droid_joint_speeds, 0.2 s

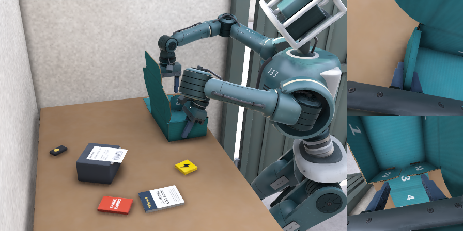R joints 109 41 -111 89 104 -82 -74, 513 -226 99, 1 0 -100, 88 47 1, 70. L joints 103 3 -112 106 77 -82 132, 412 -6 26, 38 19 -91, 46 -89 0, 10. Torso joints 316. Base. Camera 273 1229 756, 13 -88 -47, -99 -15 1

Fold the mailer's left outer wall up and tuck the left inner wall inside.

[0.05, -0.01, 0.03, -0.02, 0.04, -0.08, 0.06, 0.22, 0.02, 0.13, -0.02, 0.21, -0.04, -0.01, 0.08, 0.92, 0.000, 0.000, 0.000, 0.00]
